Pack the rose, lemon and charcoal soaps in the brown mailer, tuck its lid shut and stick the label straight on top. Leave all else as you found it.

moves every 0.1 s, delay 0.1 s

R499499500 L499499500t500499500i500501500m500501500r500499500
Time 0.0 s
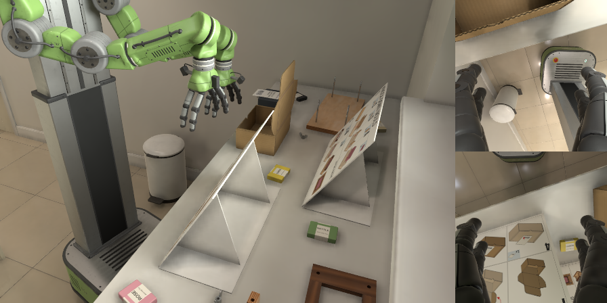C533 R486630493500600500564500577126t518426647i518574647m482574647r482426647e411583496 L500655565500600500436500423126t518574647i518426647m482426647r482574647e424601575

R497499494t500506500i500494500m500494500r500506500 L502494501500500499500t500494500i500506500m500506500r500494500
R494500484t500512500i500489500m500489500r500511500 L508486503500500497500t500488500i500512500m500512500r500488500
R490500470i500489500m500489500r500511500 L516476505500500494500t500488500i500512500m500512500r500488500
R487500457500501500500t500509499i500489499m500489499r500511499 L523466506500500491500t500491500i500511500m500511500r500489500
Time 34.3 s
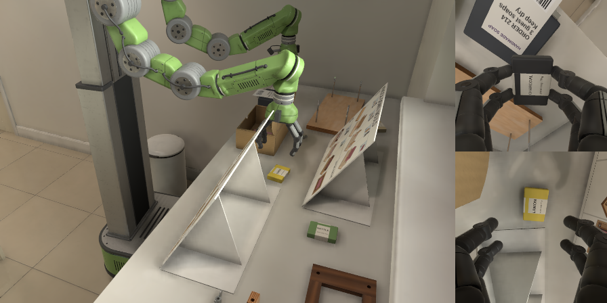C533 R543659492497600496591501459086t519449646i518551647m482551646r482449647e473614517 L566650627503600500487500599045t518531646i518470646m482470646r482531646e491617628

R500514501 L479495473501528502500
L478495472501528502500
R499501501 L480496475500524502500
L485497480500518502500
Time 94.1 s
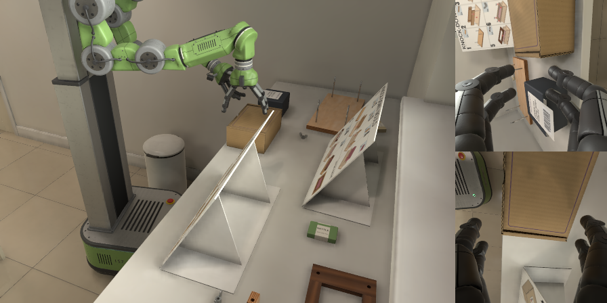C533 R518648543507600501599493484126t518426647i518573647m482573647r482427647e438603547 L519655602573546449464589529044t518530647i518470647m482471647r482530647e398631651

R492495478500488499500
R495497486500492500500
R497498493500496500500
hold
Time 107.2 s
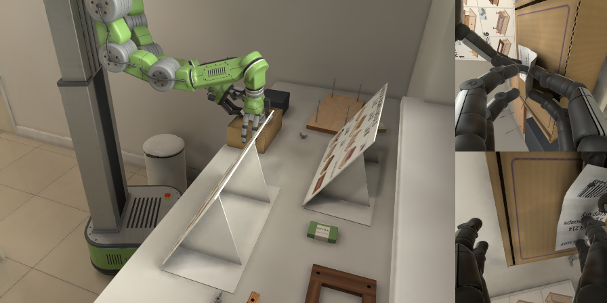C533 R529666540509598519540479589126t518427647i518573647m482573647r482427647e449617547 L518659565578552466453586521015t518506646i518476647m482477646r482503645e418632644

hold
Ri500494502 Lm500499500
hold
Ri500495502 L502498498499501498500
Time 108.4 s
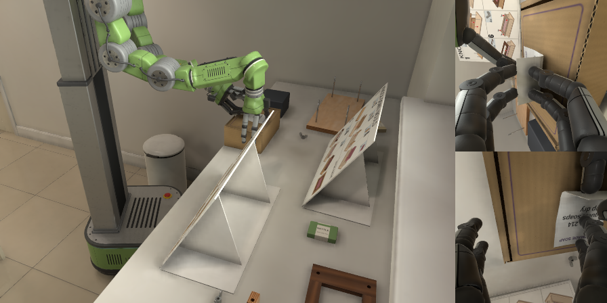C533 R529666540509598519540479589126t518427647i518572647m482573647r482427647e450617547 L521658563581546463459589519013t518504644i518475647m482474647r482504644e419633643

Li500504498m500508498r500498500
Ri500498501 L499500500
L490501505502500504500
Rm500497501 L480501510503500507500
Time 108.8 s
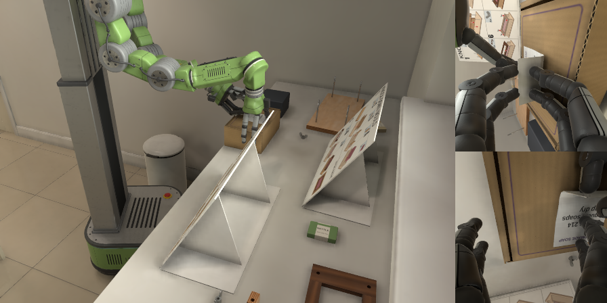C533 R529666540509598519540479589126t518427647i518572647m482573647r482427647e450617547 L521658563581546463458589519012t518505645i518477646m482478646r482505645e419633644

L482501509503500506500i500498502m500496501r500499500
Ri500498501 L491500504r500499500
Rm500496501 Li500497501
hold
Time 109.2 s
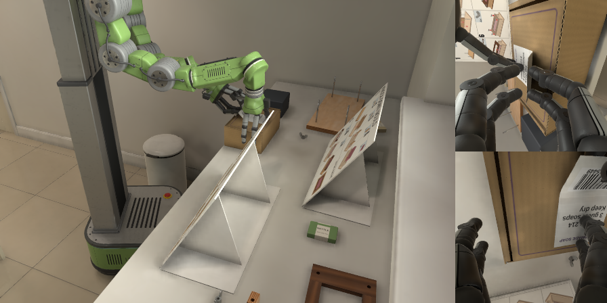C533 R529666540509598519540479589126t518427647i518572647m482574646r482427647e450617547 L515659565578553465452585522011t518504644i518476647m482478647r482502645e417632645

Ri500498500
Lm500499500
R497500501 L497499502500500501500
R496494500i500499501 L492497505
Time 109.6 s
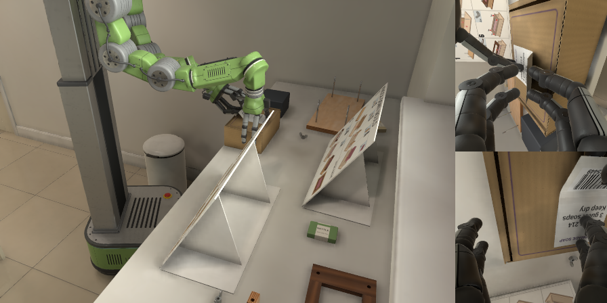C533 R529666540509598519540479589126t518427647i518572646m482574646r482427647e449617547 L515659565577553465452585522012t518503644i518476646m482476647r482502645e417632645

R493488501m500496502 L485495507500500501500
R488483503 L478494510501500502500
R482483506499501500500i500501500m500501500 L474491512
R475490510i500501499m500503499 L472488512
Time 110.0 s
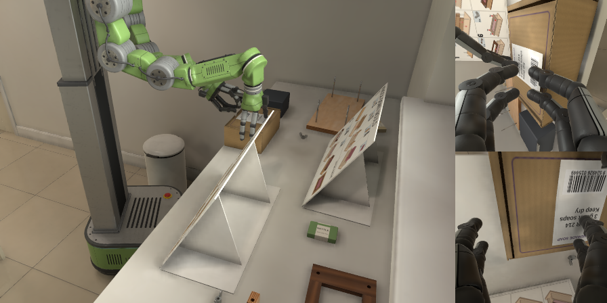C533 R525661540508598518540481590126t518427647i518572647m482570648r482427647e446616548 L509657568576555465450584523012t518503644i518475646m482476647r482502645e412632650

R475498512 L473484512
R481506509 L474479512500500499500
R489511505i500501500 L477479511499500498500
R494515503 L482483508
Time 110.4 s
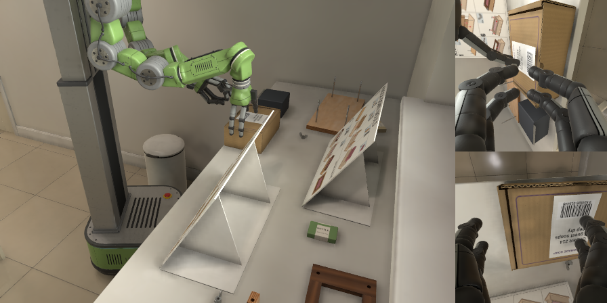C533 R517661544509598517541481589126t518427647i518572647m482573647r482427647e438618551 L498650573576554465451584523012t518503644i518475646m482476647r482502645e406631658

R497514502 L489489506
R498511501 L494494503
R499506500
R498504500
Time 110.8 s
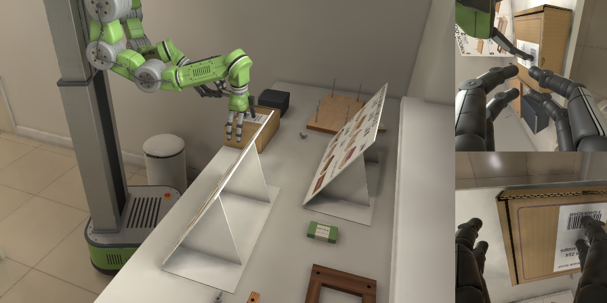C533 R516666545509598517541481589126t518427647i518574647m482574646r482427647e437620551 L494646575577553465451585522012t518503644i518475646m482476647r482502645e405630660

hold
Rm500498501
Ri500498501m500497501
R499499501i500497501 Lt500515503i500506500m500506500r500517502
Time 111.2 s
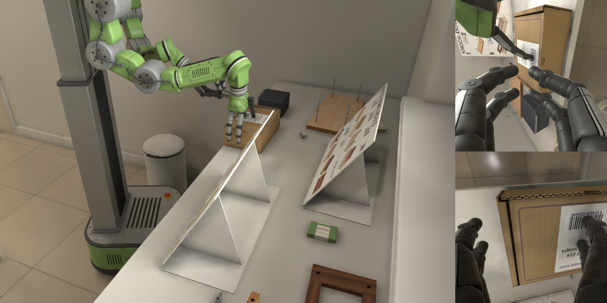C533 R516666544509598518541480589126t518427647i518575646m482575646r482427647e437621551 L494646575577553465451585522012t518503644i518475646m482476647r482502645e405630660

R499494501 Lt500521503i500501500m500501500r500522502
R498485500m500497502 Lt500524502i500494500m500494500r500526502
R495474497i500499500m500498501 Lt500520500i500486500m500486500r500523501
R491468493i500501500m500499500 Lt500519500i500482500m500482500r500521500
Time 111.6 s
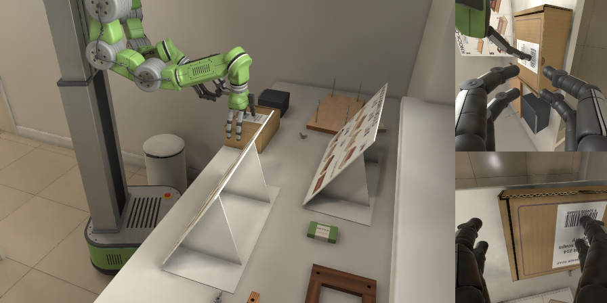C533 R515661544509598517541481589126t518427647i518572647m482572647r482427647e437618551 L494646575577553465451585522040t518528647i518472647m482472647r482527647e405630660

R488466489m500501500 Lt500515500i500485500m500485500r500516500
R485465485
R482466481
R481468480
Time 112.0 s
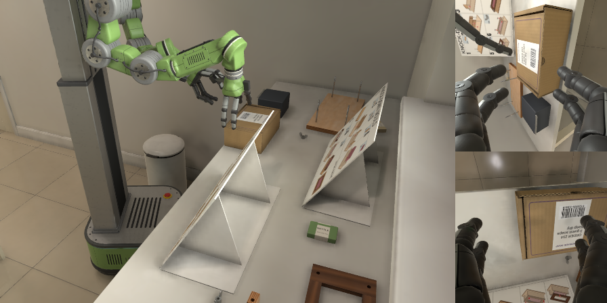C533 R510647538509598517541481589126t518427647i518573647m482573647r482427647e434610550 L494646575577553465451585522069t518543647i518458647m482458647r482542647e405630660

R484474483e496485495
R489483489e499492496
R495492495
hold
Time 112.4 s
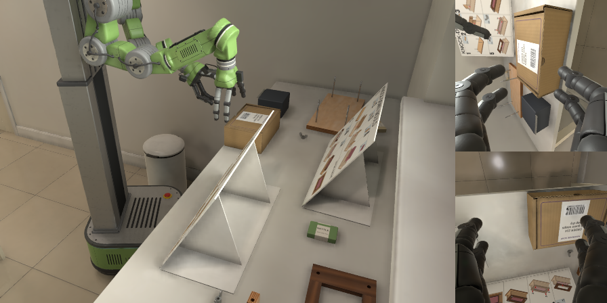C533 R505639533509598517541481589126t518427647i518573647m482573647r482427647e433606548 L494646575577553465451585522070t518543647i518458647m482458647r482542647e405630660

hold
hold
R498499501
hold
hold
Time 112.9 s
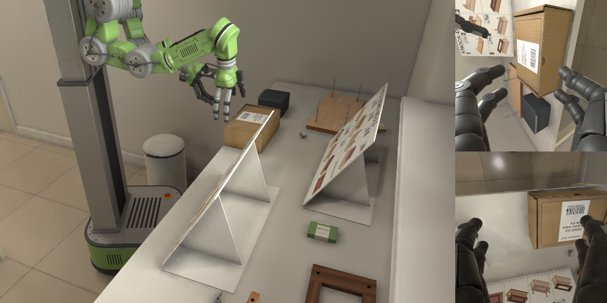C533 R505639533508598517541481589126t518427647i518573647m482573647r482427647e433606548 L494646575577553465451585522070t518543647i518458647m482458647r482542647e405630660

hold
hold
hold
hold
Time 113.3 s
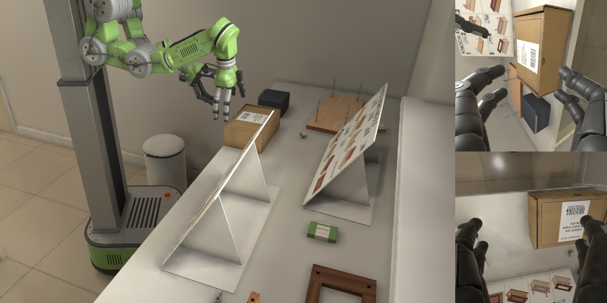C533 R505639533508598517541481589126t518427647i518573647m482573647r482427647e433606548 L494646575577553465451585522070t518543647i518458647m482458647r482542647e405630660

hold
hold
hold
hold
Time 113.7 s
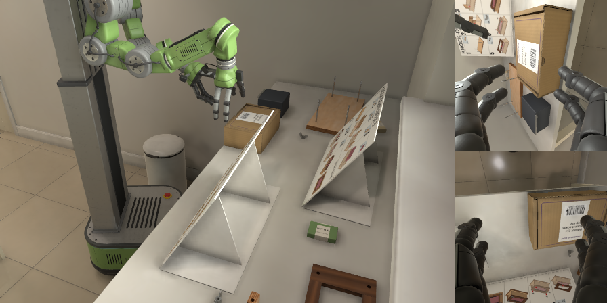C533 R505639533508598517541481589126t518427647i518573647m482573647r482427647e433606548 L494646575577553465451585522070t518543647i518458647m482458647r482542647e405630660

done
